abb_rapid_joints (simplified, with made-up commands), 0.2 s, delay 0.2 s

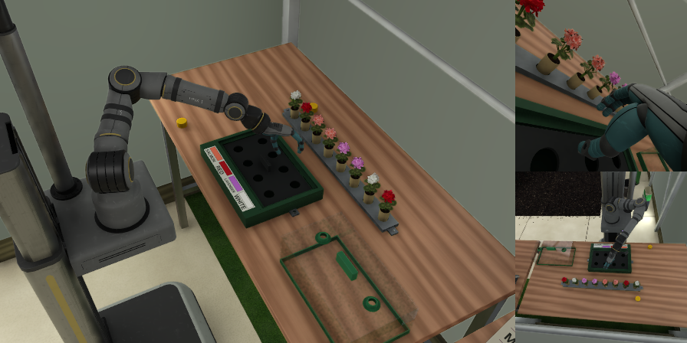R joints -69 69 -80 107 65 22 4, 578 -7 75, 20 -21 -96, 80 -52 29, 52, tips 13 7 104, 18 72 105, 4 72 105. Torso joints 532. Base. Camera -7 -993 1116, 31 64 -70, 90 -44 -1
MoveAbsJ [-69.2,68.9,-80.1,107.1,64.8,21.5,4.2], v10, fine, tool0;
g_MoveTo 52.1;
Set_thumb [12.8,6.8,104.4];
Set_index [18.1,71.5,105.0];
Set_middle [3.6,71.5,105.2];
Set_torso [531.8];
Set_base [0.0,0.0,0.0];

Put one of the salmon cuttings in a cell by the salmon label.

MoveAbsJ [-66.1,81.4,-85.3,99.4,65.2,30.7,33.3], v300, fine, tool0;
g_MoveTo 51.7;
Set_thumb [12.9,6.7,104.4];
Set_index [18.0,71.7,105.0];
Set_middle [3.6,71.3,105.2];
Set_base [-0.1,0.1,0.0];
